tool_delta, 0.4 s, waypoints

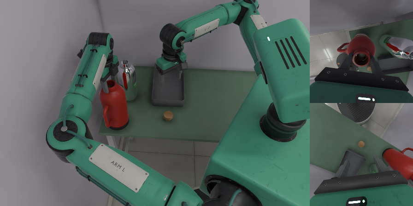R 59 681 696, 0 100 -1, -83 0 -56, 76. L -191 697 684, 1 100 0, 42 0 91, 53. Base. Camera 957, -1 77 64, 100 1 0

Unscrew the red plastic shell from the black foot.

R500500500 L500499502500500433487 B500500500
